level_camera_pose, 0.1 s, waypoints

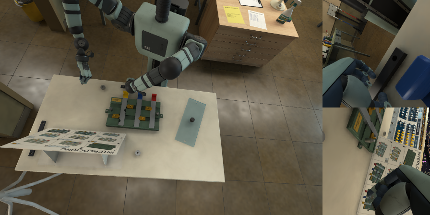R -340 793 482, -48 76 -43, 67 0 -75, 0, tips 17 37 68, 14 41 105, 5 36 62, -8 34 56. L -85 924 547, -21 98 1, -4 0 -100, 19, tips 13 -18 90, 14 -62 91, 5 -37 62, -8 -34 56. Base. Camera 923, 12 91 41, 99 -13 0
R415698371452576457567500425000t500500500i500500500m500500500r500500500 L479731387479598501496500400019t500500500i500500500m500500500r500500500 B500500500

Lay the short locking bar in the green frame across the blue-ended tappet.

R415698371453577456568500426000i501499499m500500501r500500501 L479731387479598501498500400012t501496500i500505500r500500499
